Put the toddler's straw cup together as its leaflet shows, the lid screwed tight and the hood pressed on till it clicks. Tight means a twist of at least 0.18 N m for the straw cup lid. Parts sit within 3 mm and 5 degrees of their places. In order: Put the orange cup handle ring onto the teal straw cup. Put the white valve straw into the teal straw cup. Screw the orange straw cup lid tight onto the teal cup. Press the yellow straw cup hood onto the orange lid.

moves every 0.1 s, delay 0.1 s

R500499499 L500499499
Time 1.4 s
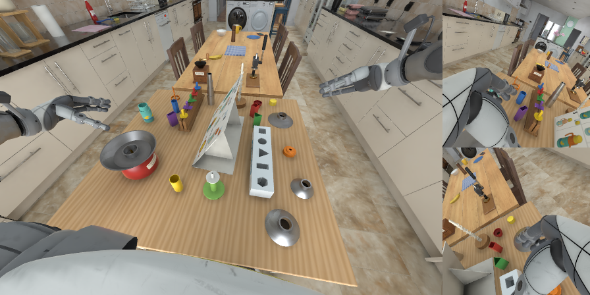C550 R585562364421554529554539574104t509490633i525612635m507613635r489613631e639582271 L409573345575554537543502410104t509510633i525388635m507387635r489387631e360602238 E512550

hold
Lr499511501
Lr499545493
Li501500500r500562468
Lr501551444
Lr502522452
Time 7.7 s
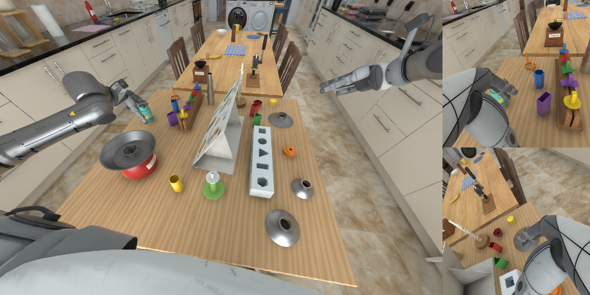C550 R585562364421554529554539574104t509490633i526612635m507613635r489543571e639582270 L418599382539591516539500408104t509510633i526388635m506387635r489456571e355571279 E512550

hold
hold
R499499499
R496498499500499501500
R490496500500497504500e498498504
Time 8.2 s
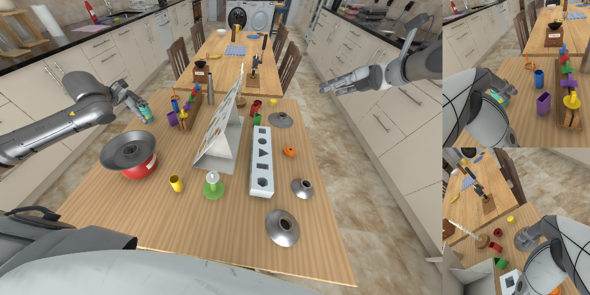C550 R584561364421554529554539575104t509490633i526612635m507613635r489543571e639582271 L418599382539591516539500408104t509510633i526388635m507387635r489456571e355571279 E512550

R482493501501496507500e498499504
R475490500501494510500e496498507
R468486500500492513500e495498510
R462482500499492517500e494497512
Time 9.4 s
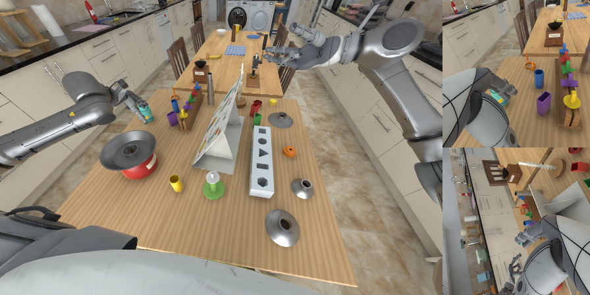C550 R537526369407463502473572564104t509490633i526612635m506613635r489543571e629573288 L418599382539591516539500408104t509510633i526388635m507387635r489456571e355571279 E512550

R485470538473503535500e484489520
R492477549466507538500e483489520
R500484555456510543500e483492518
R507492549452510545500
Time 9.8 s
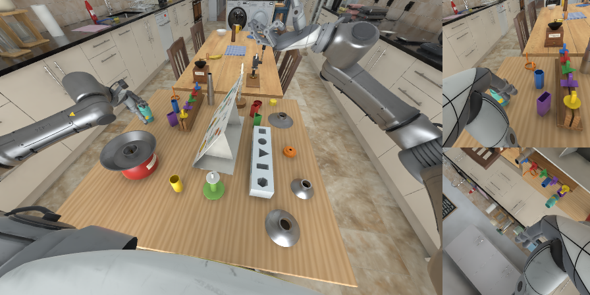C550 R535514391442428538434569530104t509490633i526612635m506613635r489543571e622568296 L418599382539591516539500408104t509510633i526388635m507387635r489456571e355571279 E512550

R511498535454508544500
R512501524456506544500
R510505520457504546500
R504509520457502548500e486499511
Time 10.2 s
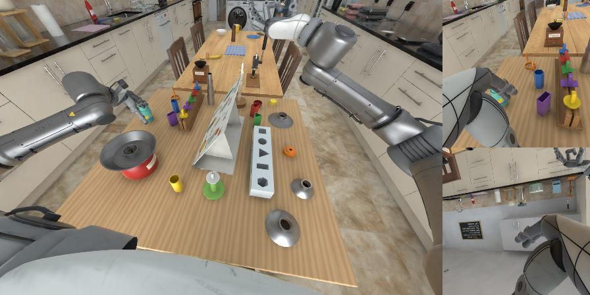C550 R541515407491450586402522503104t509490633i526612635m506613635r489543571e618568300 L418599382539591516539500408104t509510633i526388635m507387635r489456571e355571279 E512550

R493513522454501549500
R482516522452500549500
R473521517453500545500e477478519
R469525512454502539500e477473518
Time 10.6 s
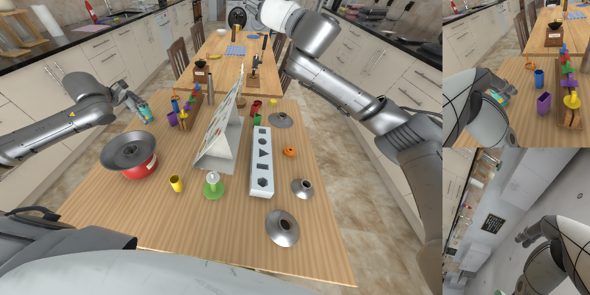C550 R534526417504519598412455512104t509490633i526612635m506613635r489543571e610561307 L418599382539591516539500408104t509510633i526388635m507387635r489456571e355571279 E512550

R473529511454507534500e474471518
R481534511455513529500e471474517
R489536509458519522500e469475516 Le501500502
R496534505463521515500e469478514
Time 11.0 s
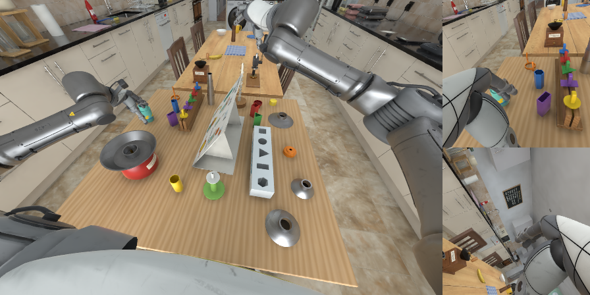C550 R525544422498576565443445562104t509490633i526612635m506613635r489543571e599550314 L418599382539591516539500408104t509510633i526388635m507387635r489456571e355571279 E512550

R499530499467521510500e469481512
R500524493471519507500e470481510
R499520489475517505500e472484509
R499516488479516503500e476487506
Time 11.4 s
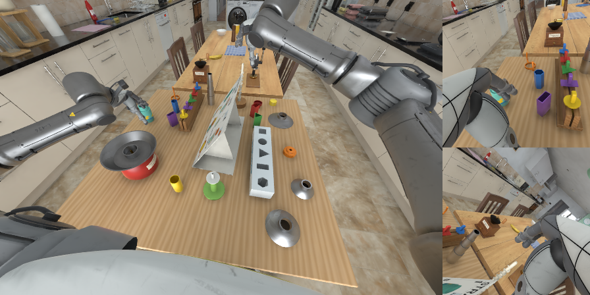C550 R525557419500597526471475593104t509490633i526612635m506613635r489543571e588542318 L418599382539591516539500408104t509510633i526388635m506387635r489456571e355571279 E512550

R498511487483513502500e478487506
R498508487486510501500e482489504
R499506489489508500500
R500503492493505500500
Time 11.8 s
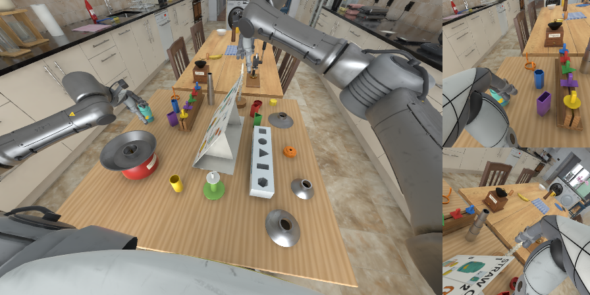C550 R524562413500600504488496599104t509490633i526612635m506613635r489543571e581539319 L418599382539591516539500408104t509510633i526388635m507387635r489456571e355571279 E512550

R500501495496503500500
R500499497
hold
hold
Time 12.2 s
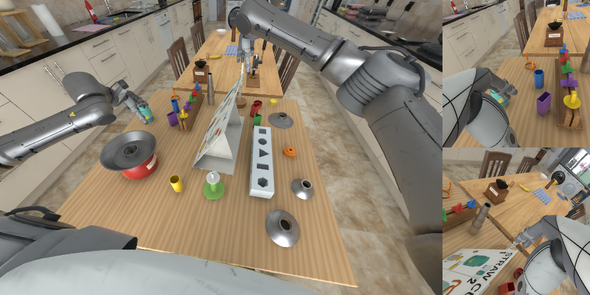C550 R523562412500600500490500600104t509490633i526612635m506613635r489543571e580538320 L418599382539591516539500408104t509510633i526388635m507387635r489456571e355571279 E512550

hold
hold
R501498498
R502498497
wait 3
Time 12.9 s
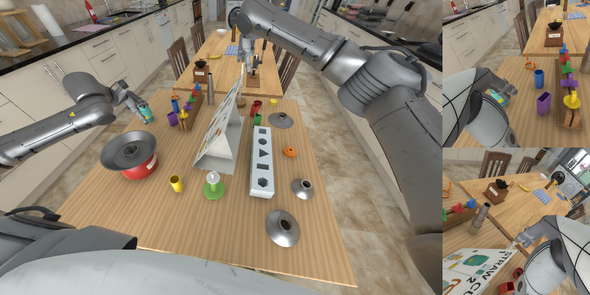C550 R524562412500600500490500600104t509490633i526612635m506613635r489543571e581538320 L418599382539591516539500408104t509510633i526388635m507387635r489456571e355571279 E512550

B499501500
B498503498
B495507496
B492511495
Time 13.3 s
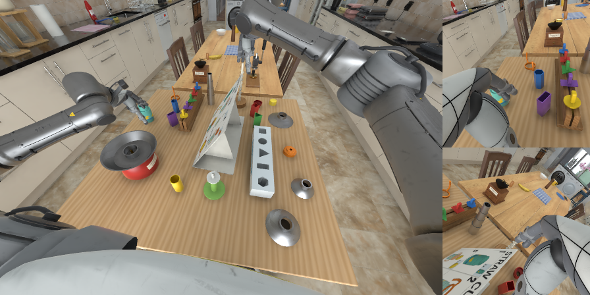C550 R524562412500600500490500600104t509490633i526612635m506613635r489543571e580538319 L418599381539591516539500408104t509510633i526388635m507387635r489456571e354571278 E512550

B490515494
B487518492
B484522490
B482525488
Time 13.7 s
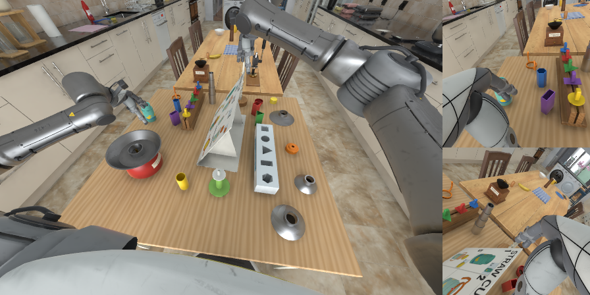C550 R523562412500600500490500600104t509490633i526612635m506613635r489543571e580538319 L418599381539591516539500408104t509510633i526388635m507387635r489456571e355571278 E512550

B480529486
B478532485
B476535484
B474538483
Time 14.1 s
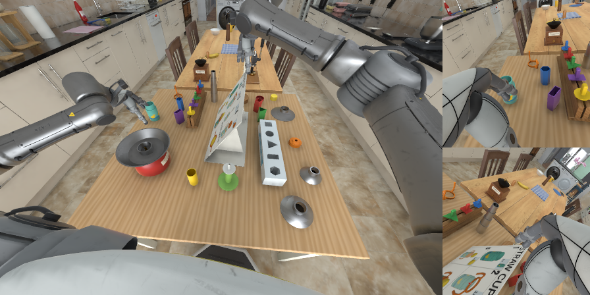C550 R523562412500600500490500600104t509490633i526612635m506613635r489543571e580538319 L418599381539591516539500408104t509510633i526388635m507387635r489456571e355571278 E512550

B471542481
B470544479
B468546478
B466549478
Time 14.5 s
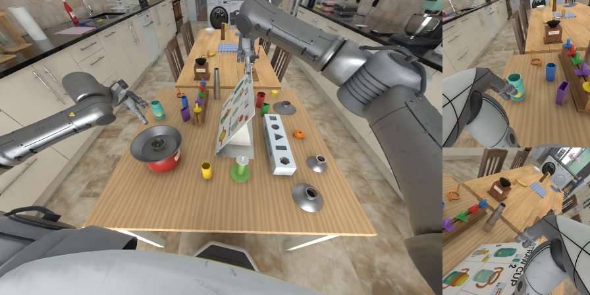C550 R523562412500600500490500600104t509490633i526612635m506613635r489543571e580538319 L418599381539591516539500408104t509510633i526388635m507387635r489456571e355571279 E512550

B465551477
B464553475
B462555475
B461557474
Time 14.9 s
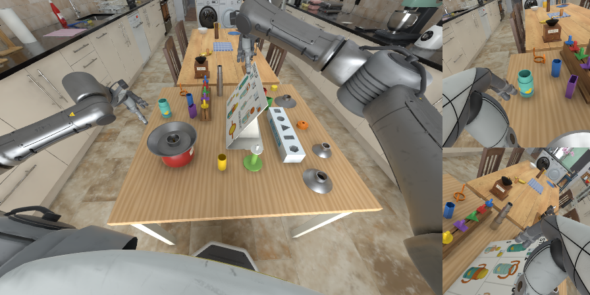C550 R524562412500600500490500600104t509490633i526612635m506613635r489543571e580538319 L418599382539591516539500408104t509510633i526388635m507387635r489456571e355571279 E512550

B461558473
B460559473
B459560473
B459560472
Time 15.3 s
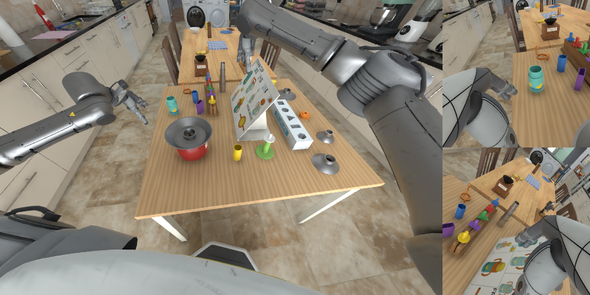C550 R524562412500600500490500600104t509490633i526612635m506613635r489543571e580538320 L418599382539591516539500408104t509510633i526388635m507387635r489456571e355571279 E512550

B459561472
B458561472
B458561472
B459561472
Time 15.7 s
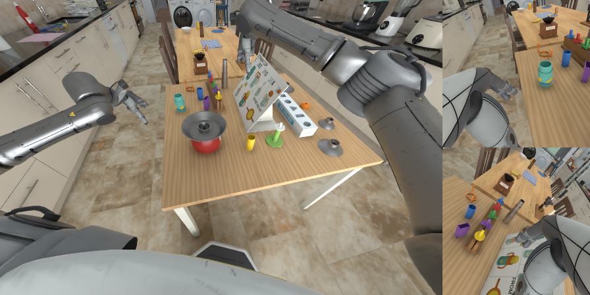C550 R524562412500600500490500600104t509490633i526612635m506613635r489543571e580538320 L418599382539591516539500408104t509510633i526388635m507387635r489456571e355571279 E512550

B459561472
B459560472
B460558473
B461557474
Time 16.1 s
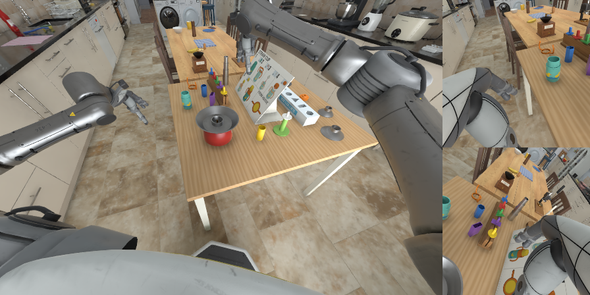C550 R524562412500600500490500600104t509490633i526612635m506613635r489543571e581538320 L418599382539591516539500408104t509510633i526388635m507387635r489456571e355571279 E512550

B462556474
B463554475
B464553476
B466550477
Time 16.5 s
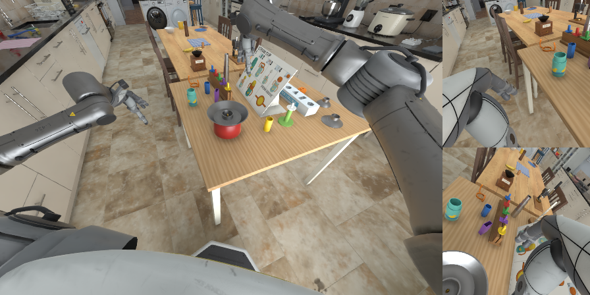C550 R524562412500600500490500600104t509490633i526612635m506613635r489543571e581538320 L418599382539591516539500408104t509510633i526388635m507387635r489456571e355571279 E512550

B467548478
B469546479
B471543480
B472540481
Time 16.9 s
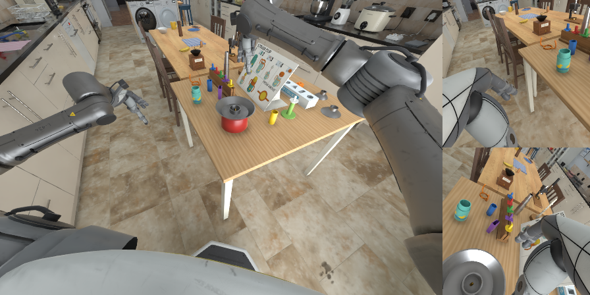C550 R524562412500600500490500600104t509490633i526612635m506613635r489543571e581538320 L418599382539591516539500408104t509510633i526388635m507387635r489456571e355571279 E512550

B474537483
B477534484
B479530486
B481527488
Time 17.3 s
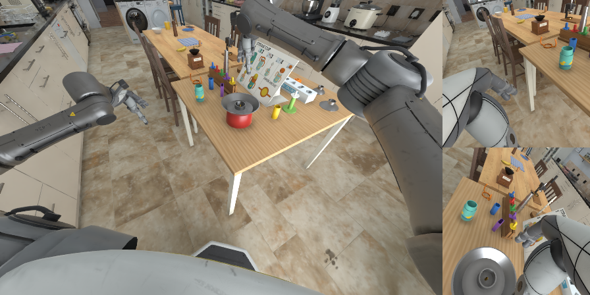C550 R524562412500600500490500600104t509490633i526612635m506613635r489543571e581538320 L418599382539591516539500408104t509510633i526388635m506387635r489456571e356571279 E512550

B483524489
B486520490
B488517492
B491513494
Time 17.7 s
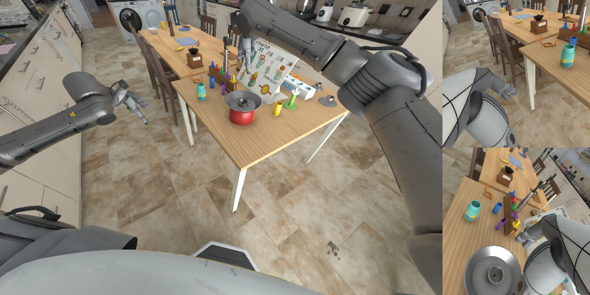C550 R524562412500600500490500600104t509490633i526612635m506613635r489543571e581538320 L418599382539591516539500408104t509510633i526388635m507387635r489456571e355571279 E512550

B493509496
B496505497
B499503499
B503503500
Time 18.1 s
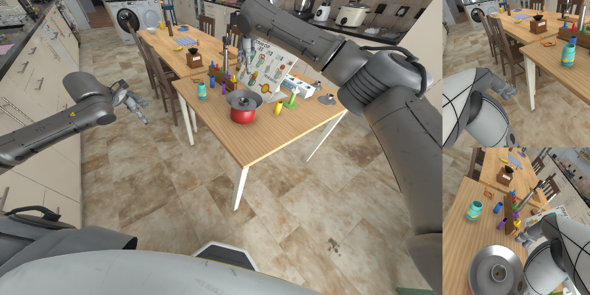C550 R524562412500600500490500600104t509490633i526612635m506613635r489543571e581538320 L418599382539591516539500408104t509510633i526388635m507387635r489456571e355571279 E512550

B508507500
B513512500
B518517500
B523522500
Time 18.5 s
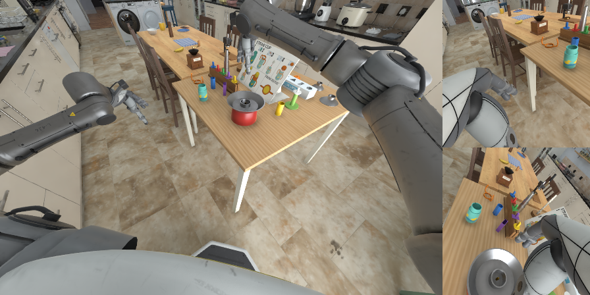C550 R523562412500600500490500600104t509490633i526612635m506613635r489543571e580538320 L418599382539591516539500408104t509510633i526388635m507387635r489456571e355571279 E512550

B528526500
B532529500
B536533500
B539537500
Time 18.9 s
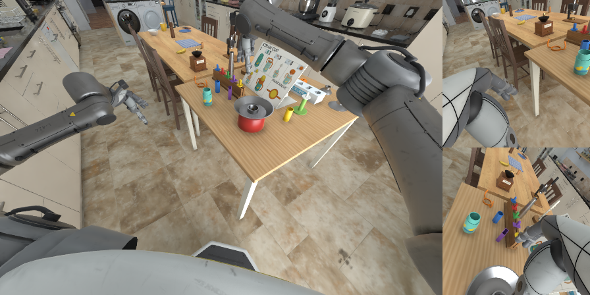C550 R524562412500600500490500600104t509490633i526612635m506613635r489543571e580538320 L418599382539591516539500408104t509510633i526388635m507387635r489456571e355571279 E512550

B543540500
B546543500
B548545500
B549546500
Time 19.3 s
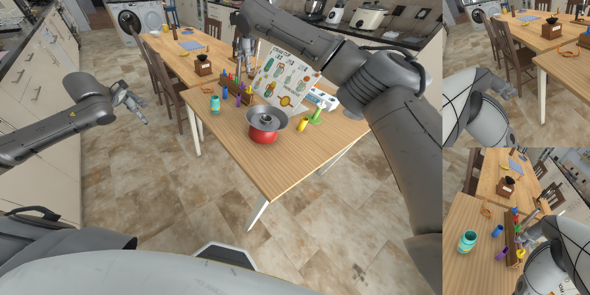C550 R524562412500600500490500600104t509490633i526612635m506613635r489543571e580538320 L418600382539591516539500408104t509510633i526388635m507387635r489456571e355571279 E512550

B551547500
B552548500
B552549501
B551548500
